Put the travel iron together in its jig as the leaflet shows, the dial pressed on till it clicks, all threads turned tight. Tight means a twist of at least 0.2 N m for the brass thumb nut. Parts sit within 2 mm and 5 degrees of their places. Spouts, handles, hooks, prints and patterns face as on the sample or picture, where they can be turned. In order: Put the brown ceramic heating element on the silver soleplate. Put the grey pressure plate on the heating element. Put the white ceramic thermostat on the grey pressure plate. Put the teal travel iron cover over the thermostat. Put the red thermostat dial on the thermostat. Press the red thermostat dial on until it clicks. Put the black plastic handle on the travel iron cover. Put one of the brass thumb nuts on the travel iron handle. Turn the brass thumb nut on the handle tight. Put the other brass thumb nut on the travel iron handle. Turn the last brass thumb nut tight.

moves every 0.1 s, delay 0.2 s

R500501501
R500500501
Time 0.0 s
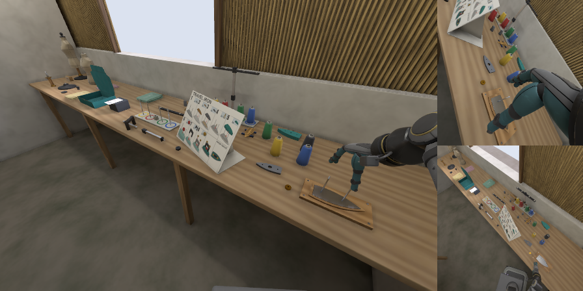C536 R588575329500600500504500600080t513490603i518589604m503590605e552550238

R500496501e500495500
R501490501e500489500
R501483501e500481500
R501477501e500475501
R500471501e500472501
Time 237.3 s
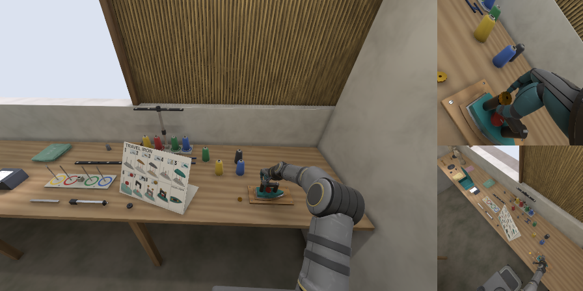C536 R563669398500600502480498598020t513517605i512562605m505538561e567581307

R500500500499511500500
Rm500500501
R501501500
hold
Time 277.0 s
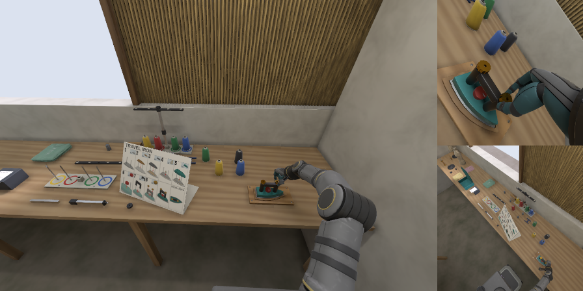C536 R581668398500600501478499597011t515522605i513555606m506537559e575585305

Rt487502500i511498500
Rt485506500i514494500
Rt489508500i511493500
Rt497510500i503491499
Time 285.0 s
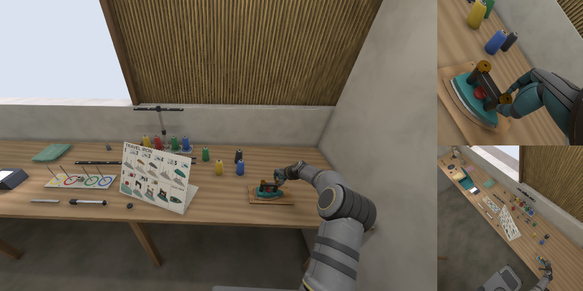C536 R581668398500600501478499597017t514518605i513558605m506537559e575585305

Rt492508500i508492500
Rt502511499i500490498
Rt509514498i493486496
Rt511514498i492486495
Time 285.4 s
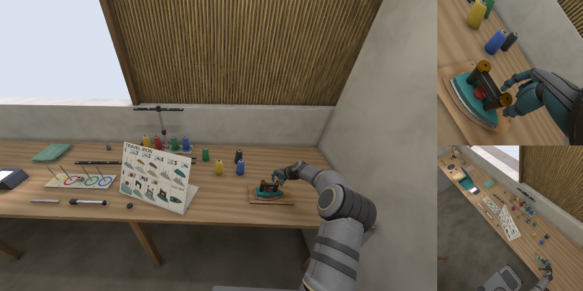C536 R581668398500600501478499597010t498522605i527553606m506537559e575585305

Rt512509499i493490496
Rt512509499
Rt513510498
Rt512512497i494490495
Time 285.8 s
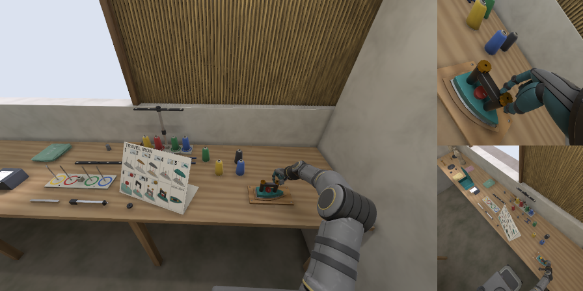C536 R581668398500600501478500597004t501526605i524548605m506537559e575585305

Rt512513496i494489495
Rt512514495i494488495
Rt511515495i495487495
hold
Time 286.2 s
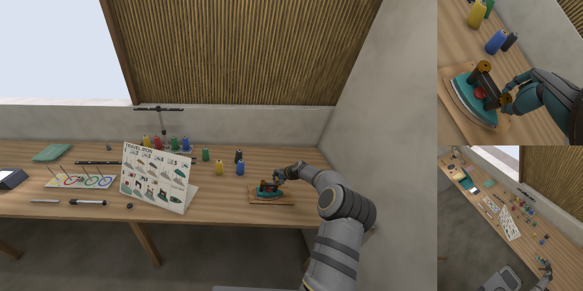C536 R581668398500600501478499597009t506523605i520552605m506537559e575585305

Rt507516495
Rt501498499i499502500
Rt500495500i499505500
Rt498495500i500505500
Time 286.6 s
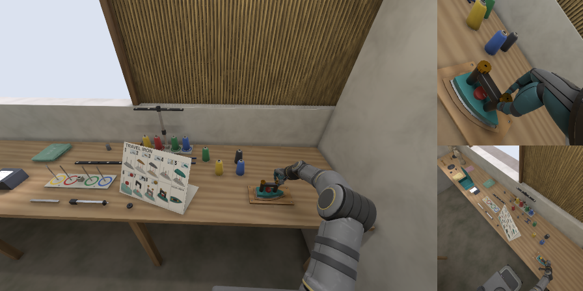C536 R581668398500600501478499597010t515522605i513554605m506537559e575585305

Rt493497500i505502500
Rt487502500i511498500
Rt484506500i514494500
Rt488508500i511493500
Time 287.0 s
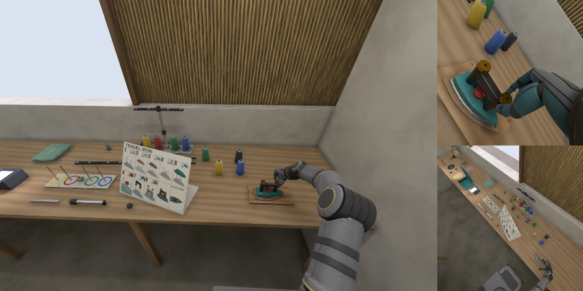C536 R581668398500600501478499597017t513518605i513559606m506537559e575585305

Rt497510500i503491499
Rt506513499i495488497
Rt511515498i491485495
Rt513509499i494489496
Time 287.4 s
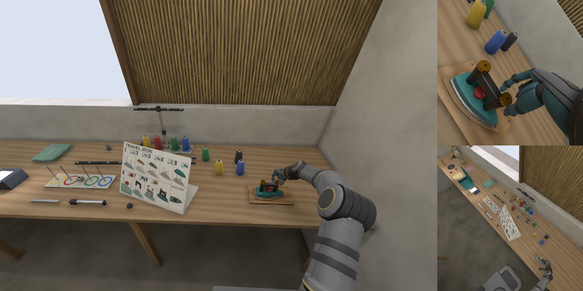C536 R581668398500600501478499597007t498524605i527552606m506537559e575585305

Ri495490496
Rt513510498i495490496
Rt512511497i493490495
Rt512512496
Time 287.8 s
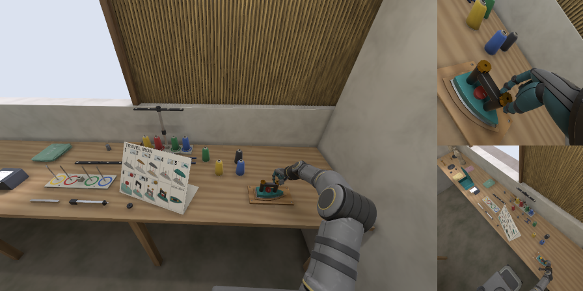C536 R581668398500600501478499597004t502526605i525548605m506537559e575585305

Rt512513495i493489494
Rt512514495
Rt511515495i496487495
Ri498486495
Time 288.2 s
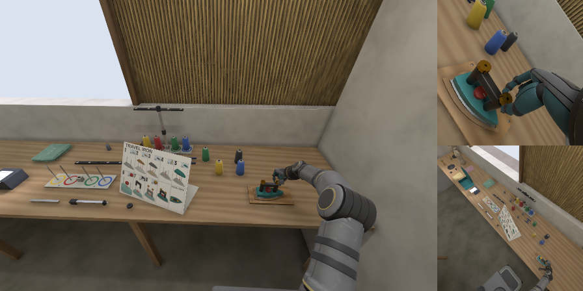C536 R581668398500600501478499597009t507523605i520552605m506537559e575585305

Rt503499499i497501500
R500501500t501496500i497504500
Rt500495500i499505500
Rt496497500i502503500
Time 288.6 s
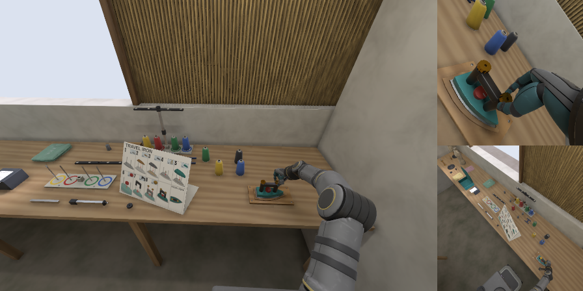C536 R581668398500600501478499597011t515522605i514554605m506537559e575585305

Rt490500500i509500500
Rt485504500i513496500
Rt486507500i513493500
Rt493509500i506492500
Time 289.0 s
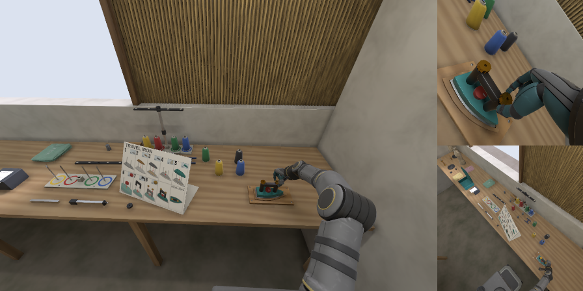C536 R581668398500600501478499597017t511518604i515559605m506537559e575585305

Rt503512499i498489498
Rt510515498i493486495
Rt513510499i493488496
R500501500
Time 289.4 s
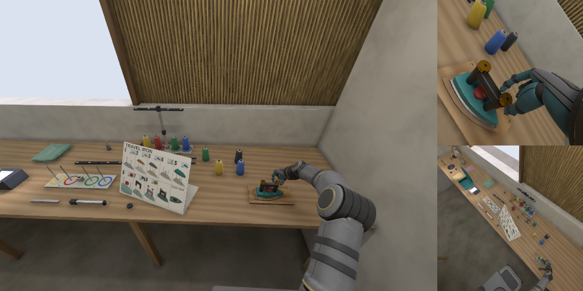C536 R581668398500600501478500597005t499526605i526550605m506537559e575585305

Rt513509498i494490496
Ri494489495
Rt512511497i493489495
Rt512512496
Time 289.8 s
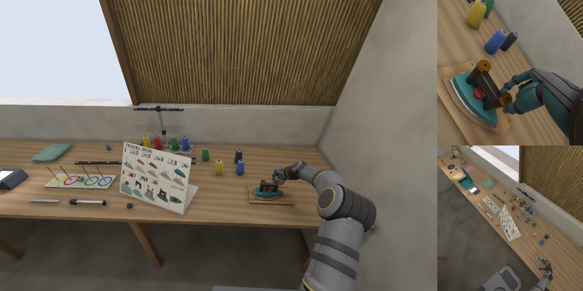C536 R581668398500600501478499597005t502525605i524549605m506537559e575585305

Rt513514496i494488495
Rt512515495i496487495
Ri497486495
Rt505500499i496501499
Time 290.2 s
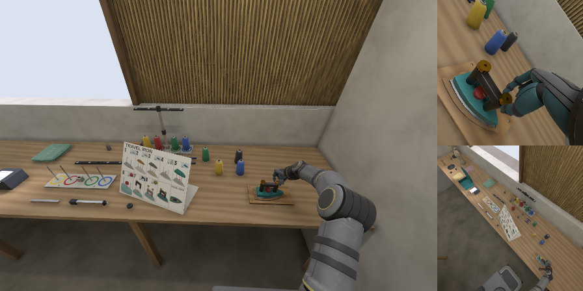C536 R581668398500600501478499597010t507523605i518553606m506537559e575585305

Rt503498500i497503500
Rt502496500i498504500
Rt499496500i501503500
Rt493498500i507501500
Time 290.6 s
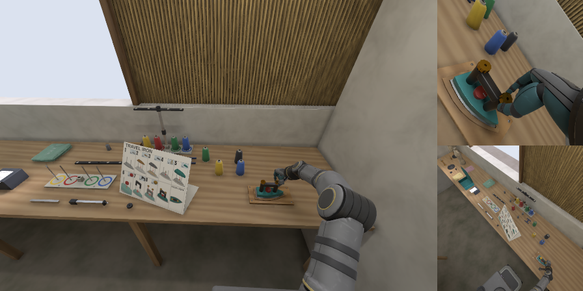C536 R581669398500600501478499597013t513521604i512556605m506537559e575585305

Rt487502500i512497500
Rt485506500i514494500
Rt490508499i509493499
Rt499511499i501490498
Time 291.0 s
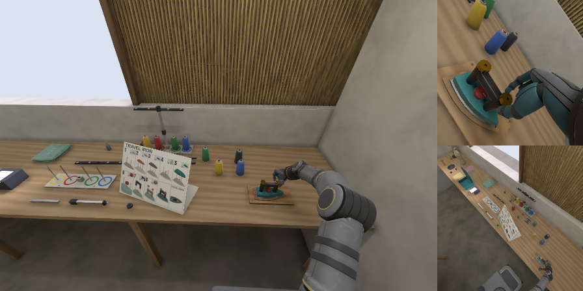C536 R581668398500600501478500597017t508518605i518558606m506537559e575585305

Rt508514499i495487497
Rt511515498i492485495
Rt513509499i494490496
Ri493490496
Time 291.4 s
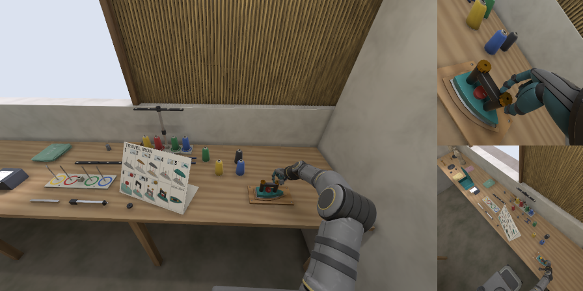C536 R581668398500600501478500597003t500527604i526549605m506537559e575585305

Rt513509498
Rt512511497i493490495
Rt513512496
Rt512513496i494488495
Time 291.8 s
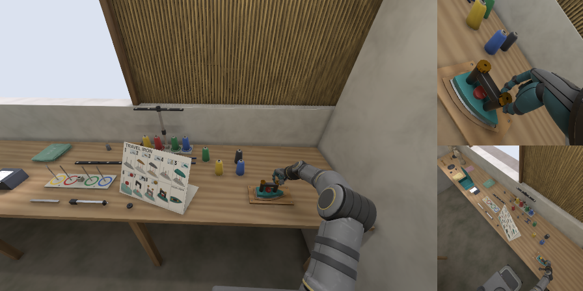C536 R581668398500600501478499597006t503525605i523550605m506537559e575585305

Rt512515495
Ri497486495
hold
Rt503499500i498501500
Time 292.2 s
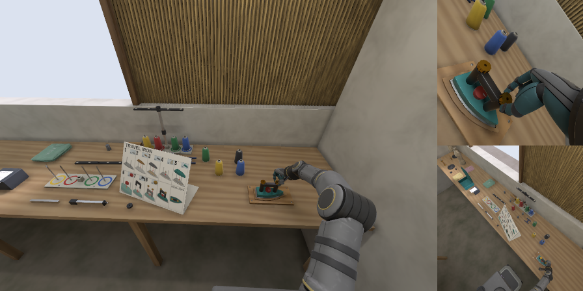C536 R581668398500600501478499597010t509522605i516553606m506537559e575585305

Rt502496500i498504500
Rt501495500i499504500
Rt496497499i504503499
Rt489500500i510499500
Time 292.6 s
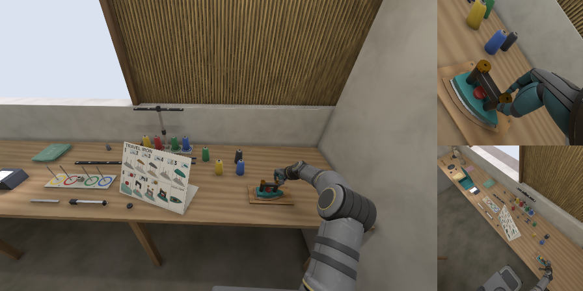C536 R581668398500600501478499597013t514520605i513556606m506537559e575585305

Rt485505500i514495500
Rt487507500i512494500
Rt495509500i505492499
Rt504513499i496488497
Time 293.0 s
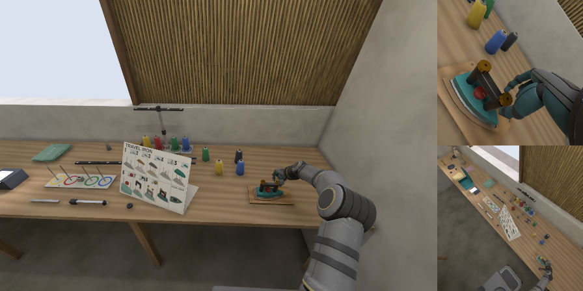C536 R581668398500600501478500597016t505519605i522557606m506537559e575585305

Rt511515498i492485495
Rt513510499i493489496
hold
Rt512510498i494490496
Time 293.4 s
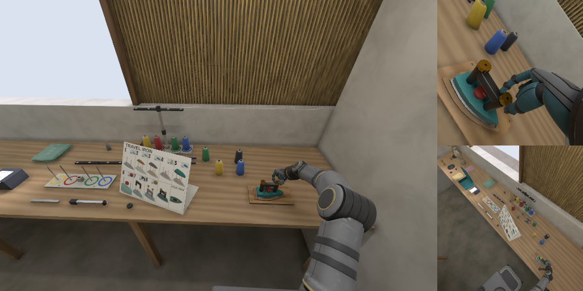C536 R581668398500600501478500597003t500527605i525548604m506537559e575585305

Rt512511497i494490496
Rt512512496i493490495
Rt512513496i493489495
Rt512514495i494488495
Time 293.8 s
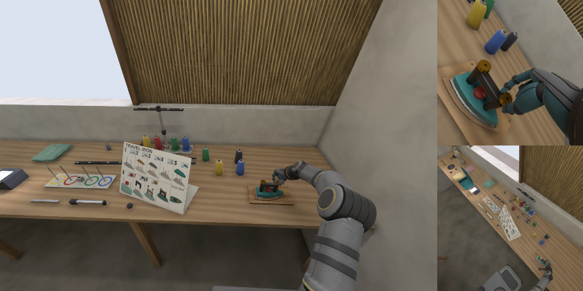C536 R581668398500600501478499597006t504524605i523549605m506537559e575585305

Ri496487495
Rt509516495
Rt503500500i497501500
Rt501497500i498504500
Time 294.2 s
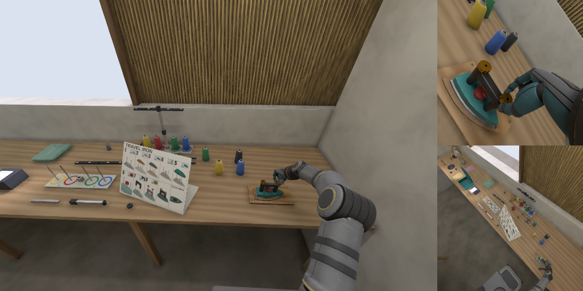C536 R581668398500600501478499597011t512522605i516553605m506537559e575585305

Rt499495500i498505500
Rt497497500i501503500
Rt491499500i508501500
Rt486503500i513497500
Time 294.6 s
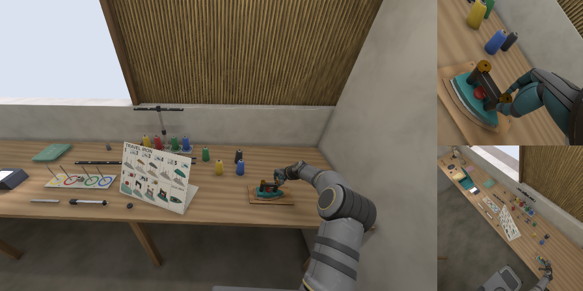C536 R581668398500600501478499597015t515519605i513557605m506537559e575585305

Rt485507500i514494500
Rt491508499i507492499
Rt501511499i499489498
Rt509514498i493486496
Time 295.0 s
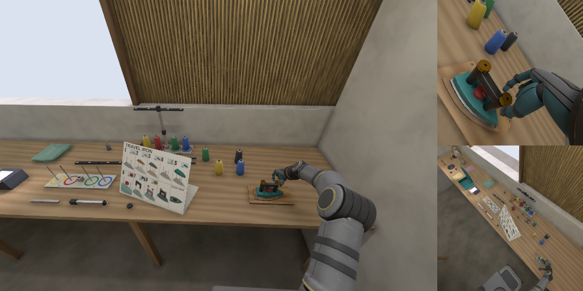C536 R581668398500600501478499597014t502520605i525556606m506537559e575585305

Rt511514498i492486496
Rt513509499i494490496
Ri494490496
Rt513510498
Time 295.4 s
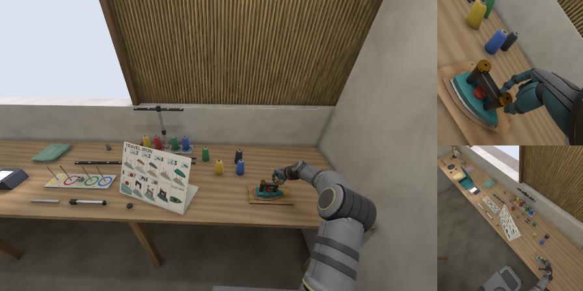C536 R581668398500600501478500597003t500527604i525549605m506537559e575585305

Rt513511497i494489495
Rt513512496i494489495
Ri493488495
Rt512514495
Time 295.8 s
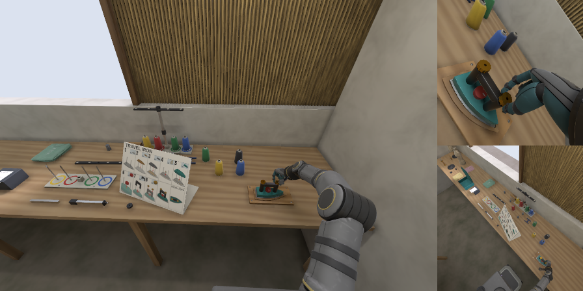C536 R581668398500600501478499597006t503525605i523551605m506537559e575585305

Rt511515495i496486495
hold
Rt504498500i498502500
Rt502496500i499505500
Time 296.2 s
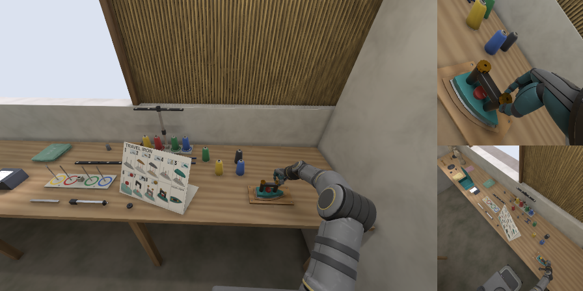C536 R581668398500600501478499597011t510522605i515554606m506537559e575585305

Rt499495500
Rt494497500i505502500
Rt487501500i511498500
Rt484506500i514494500
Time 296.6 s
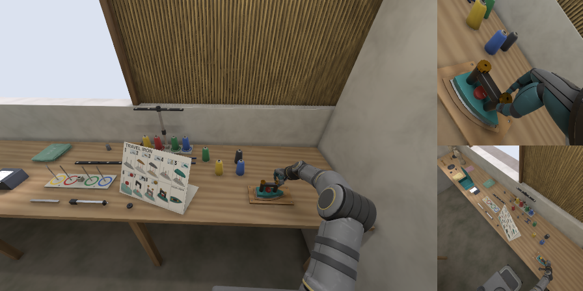C536 R581668398500600501478499597016t515519605i513558606m506537559e575585305

Rt488508499i510493499
Rt497510499i503491498
Rt507513499i496488497
Rt511515499i492486496
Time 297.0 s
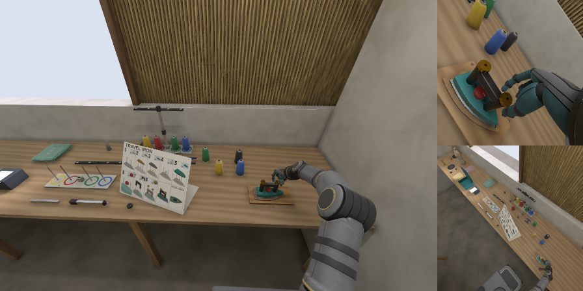C536 R581668398500600501478500597011t499522605i526554606m506537559e575585305

Rt513509500
Rt512509499i494490496
R500502500t513509498
Rt512511497i494489495
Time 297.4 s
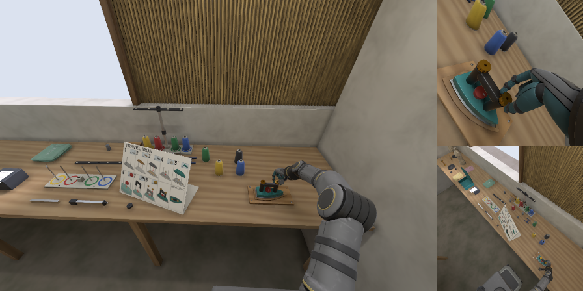C536 R581668398500600501478499597003t501527605i524549605m506537559e575585305

Rt512512496i493489495
Rt513513496
Ri495487495
Rt511515495i496486495
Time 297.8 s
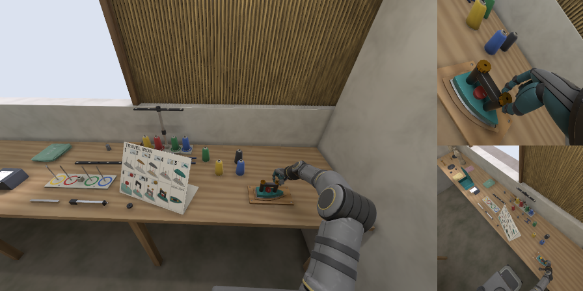C536 R581668398500600501478499597007t504524605i521551605m506537559e575585305

Rt510516495
Rt504499499i497501499
Rt502496500i499504500
Rt501495500i499504500
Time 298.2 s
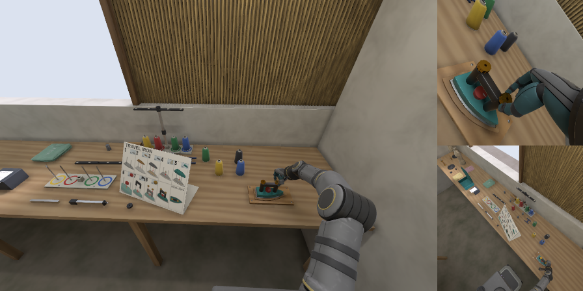C536 R581668398500600501478499597011t512522605i513554606m506537559e575585305

Rt497497500i503502500
Rt490500500i509500500
Rt486504500i514496500
Rt486507500i513494500
